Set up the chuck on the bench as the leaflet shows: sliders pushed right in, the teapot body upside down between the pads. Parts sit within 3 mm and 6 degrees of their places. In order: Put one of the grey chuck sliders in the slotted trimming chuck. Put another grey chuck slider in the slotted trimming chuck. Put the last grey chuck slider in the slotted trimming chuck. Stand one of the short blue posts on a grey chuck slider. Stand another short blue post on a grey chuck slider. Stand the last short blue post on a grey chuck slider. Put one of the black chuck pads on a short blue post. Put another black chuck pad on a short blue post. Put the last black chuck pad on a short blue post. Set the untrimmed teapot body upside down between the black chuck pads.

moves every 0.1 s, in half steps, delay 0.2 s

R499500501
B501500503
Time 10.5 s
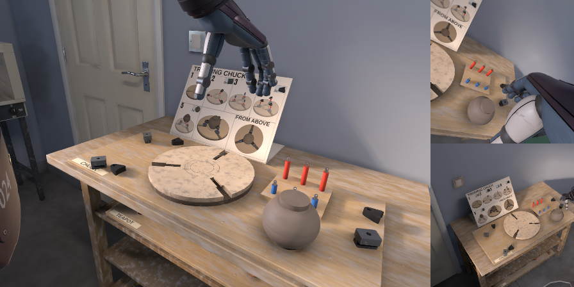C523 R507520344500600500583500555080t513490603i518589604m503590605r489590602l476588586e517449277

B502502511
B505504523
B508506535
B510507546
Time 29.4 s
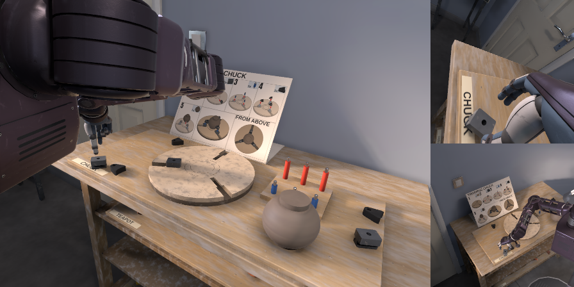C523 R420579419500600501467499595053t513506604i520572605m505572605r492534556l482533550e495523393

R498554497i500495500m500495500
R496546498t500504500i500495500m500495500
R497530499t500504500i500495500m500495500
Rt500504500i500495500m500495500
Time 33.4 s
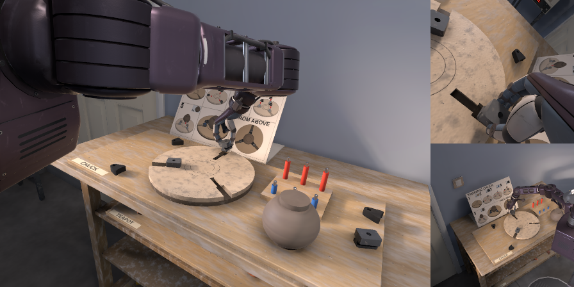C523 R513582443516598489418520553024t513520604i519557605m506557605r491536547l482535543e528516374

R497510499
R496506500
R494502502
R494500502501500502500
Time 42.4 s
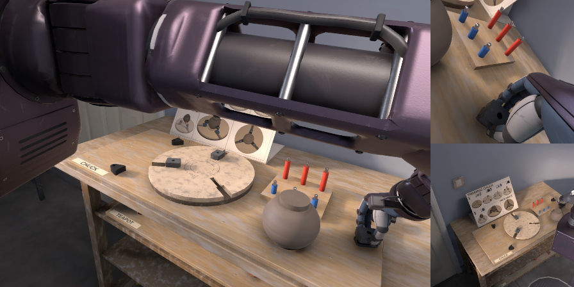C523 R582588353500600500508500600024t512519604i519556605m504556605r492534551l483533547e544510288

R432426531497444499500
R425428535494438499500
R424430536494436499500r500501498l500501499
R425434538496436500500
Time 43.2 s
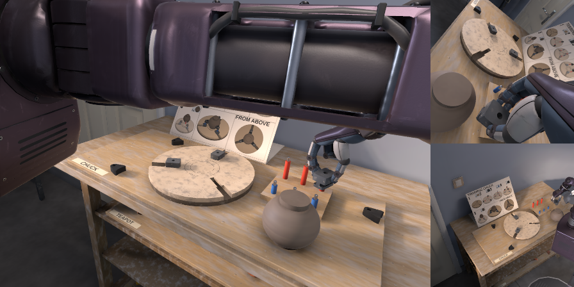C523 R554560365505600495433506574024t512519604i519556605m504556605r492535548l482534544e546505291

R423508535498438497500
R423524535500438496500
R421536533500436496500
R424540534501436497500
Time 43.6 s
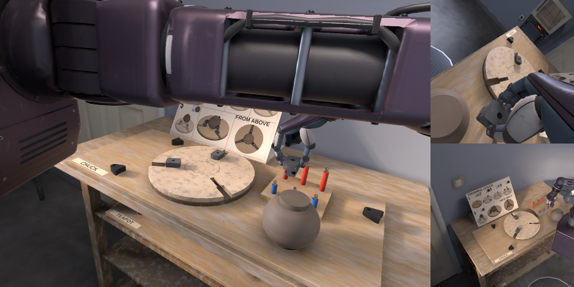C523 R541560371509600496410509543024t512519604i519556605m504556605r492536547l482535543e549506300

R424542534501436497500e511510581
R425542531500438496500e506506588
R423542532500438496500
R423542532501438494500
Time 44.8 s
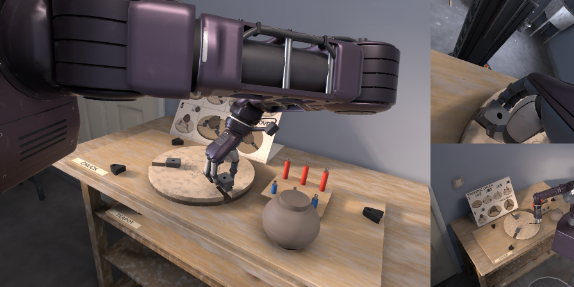C523 R510581385513599508413515453024t512519604i519556605m504556605r492536547l482535543e549513339

hold
R499498498
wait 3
R499508498498498497500t502529489r499501500
R498514497497498495500
R496516498497498495500
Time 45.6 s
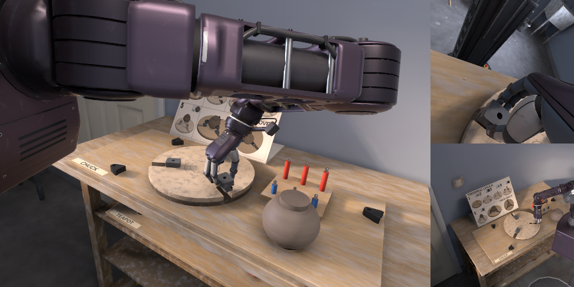C523 R510581385513599508413516454024t512520604i519556605m504556605r492536547l482535543e548513339

R496510498
R495506496
R493502497
R494500499499500503500
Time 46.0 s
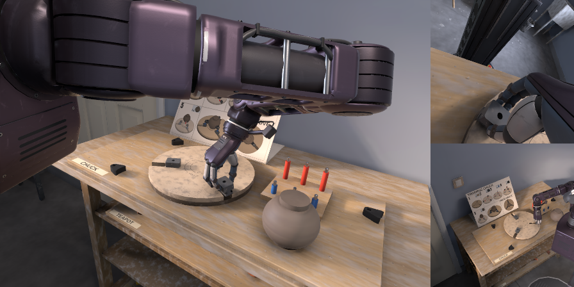C523 R510584385516599506414517452024t512520604i519556605m504556605r491536547l482535543e548514341

R496500500498500504500
R498504501495500510500
R501508502491500515500
R504512502488500519500
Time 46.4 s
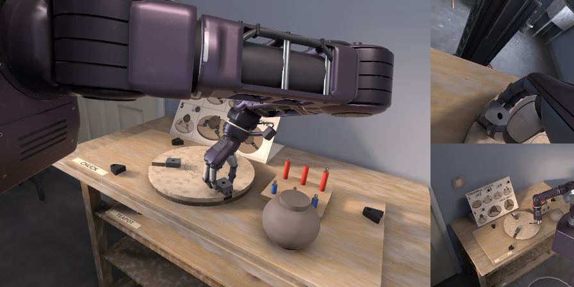C523 R509585385514599506414515452024t512519604i519556605m504556605r491536547l482535543e548514341

R504514502487500517500e495502518
R502510503490500511500e494498520
R499504506e495496518
R495502510499500498500
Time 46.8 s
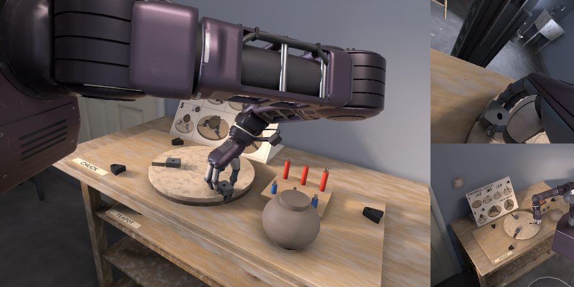C523 R510587385503600499412502452024t512519604i519556605m504556605r491536547l482535543e547516343

R491502515
R485502526
R481502533503500501500
R479500537
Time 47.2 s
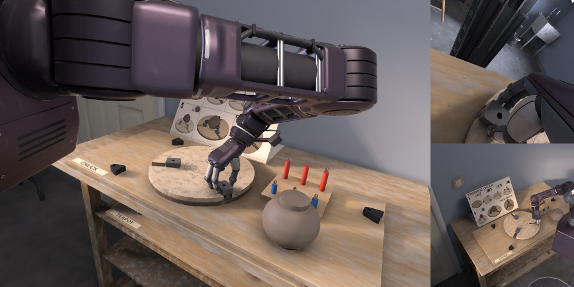C523 R509587386501600496412500452024t512519604i519556605m504556605r491536547l482535543e546515346

R480500536504500502500
R483502530
R488500522e491494520
R491500513e493488519
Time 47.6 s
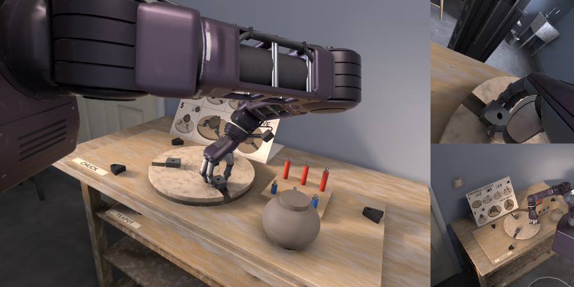C523 R506587393500600498412499452024t512519604i519556605m504556605r491536547l482535543e544516352

R494500509e496490509
Re497498507
hold
hold
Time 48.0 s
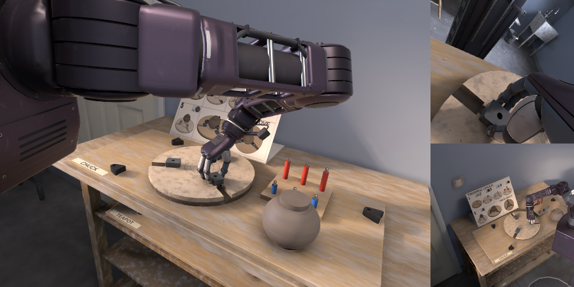C523 R504587396500600498412499452024t512519604i519556605m504556605r491536547l482535543e542515355

hold
Rt501523493i498488496m501490496
Rt500508498i499496499m500497499
Rt500499500i500501500m500501500
Rt500497500i501503500m499503500
Rt500495500i500505500m499505500
Rt500494500i500508500m500508500r500498502l501498502
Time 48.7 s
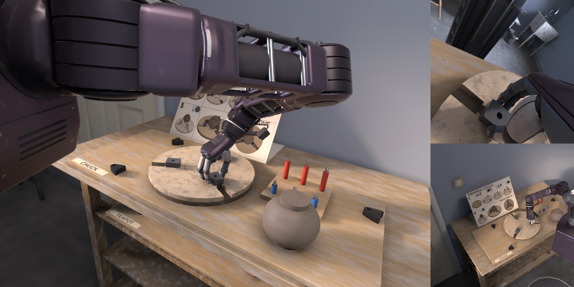C523 R504587397500600498412499452026t513518604i519557606m505557605r491536547l482535543e542515356

R499500498t500497500i500506500m501505500r500499502l500499502
Ri501503500r500498506l500498505
Rt500501500r500499504
Rl501500502
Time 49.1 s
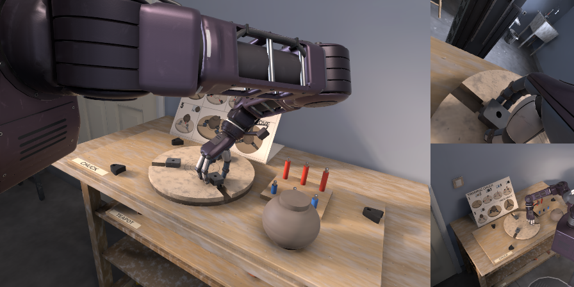C523 R504587397500600498413499452039t512513604i519565606m505564605r491535548l482534544e542515356

R499494498t500501500r500500502l501500501
R501474497500502500500l501500501
R506452498500508500500r500500502e510470486
R526452496500526500500r500500502l500500502e519462469
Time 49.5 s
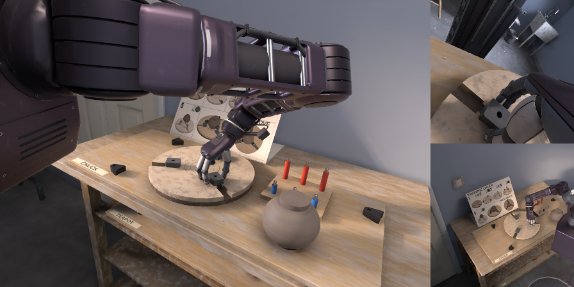C523 R504587397500600498412499452038t512513604i520565606m505564605r491534553l482533548e542515356

R547462492500546500500
R559478489500558500500
R561488488502560499500
R562494489501560497500
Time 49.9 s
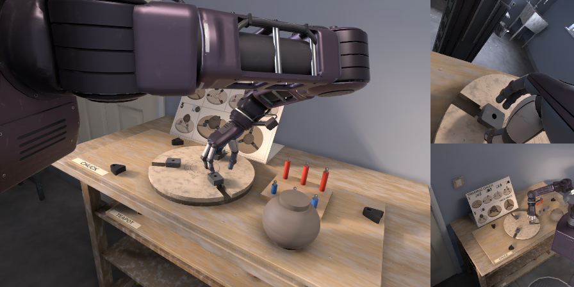C523 R510579396500600499405499467038t512514604i520565606m505564605r491534555l482533550e546509349

R562494489501560497500
R562494489500560500500
R562496489502560499500
R562498489502558499500
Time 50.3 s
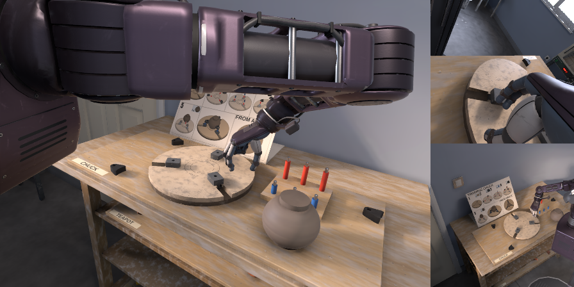C523 R523577394500600499400500509038t512514604i520565606m505564605r491534555l482533550e550508334

R561498488502558499500
R556502491500554500500
R547504492500546500500
R527504495499528498500
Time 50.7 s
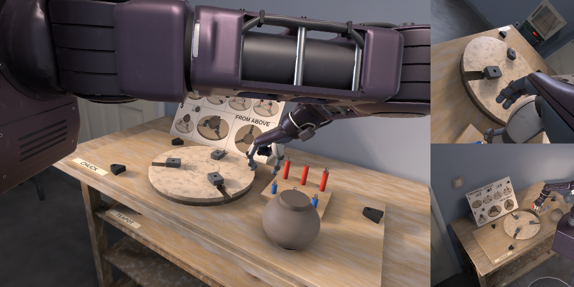C523 R536576392500600500413500549038t512514604i520565606m505564605r491534555l482533550e551508322

R511500498
hold
R497498502502500499500
hold
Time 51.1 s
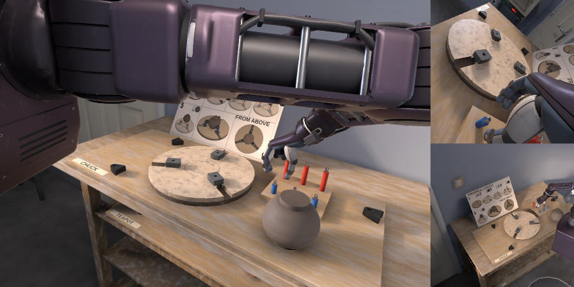C523 R543577390500600499426501567038t512514604i520565606m505564605r491534555l482533550e551508317

hold
hold
R497524499t500505500i500494500m500496500
R496548500
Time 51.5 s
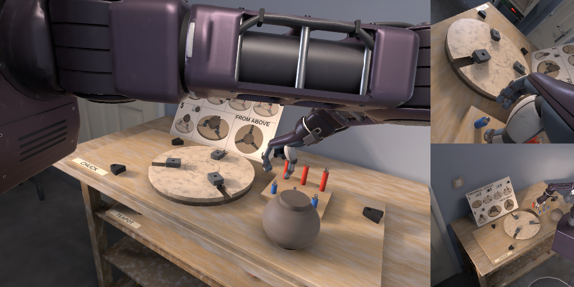C523 R542577391500600500426500567038t512514604i520565606m505564605r491534555l482533550e551508317

R496558500i500494500m500496500
R497550499t500504500i500494500m500496500
R499530498500500500500t500504500i500494500m500496500
Rt500504500i500494499m500496500
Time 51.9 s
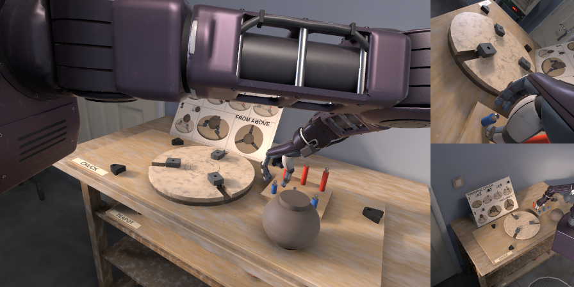C523 R542586391500600500426500567028t513518604i520559606m505560605r491534555l482533550e551511320

Rt500504500i500494499m500496500
Rt500504500i500495500m500496500
Rt500504500i500496500m500496500
Rt500504500i500496500m500496500
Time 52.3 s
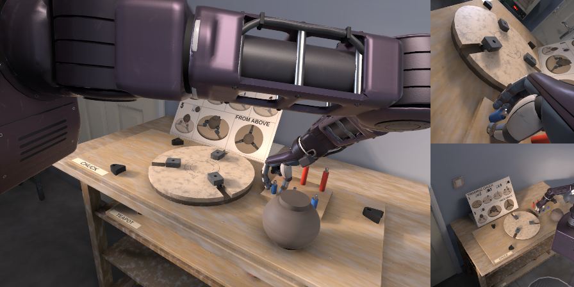C523 R542589391500600500426500567019t513522604i520552605m505556605r491534555l482533550e551511321

Rt500504500i500495500m500496500
Rt500505500m500496500
Rt500505500i499499500m500496500
Rt500502499i499498499m500500499
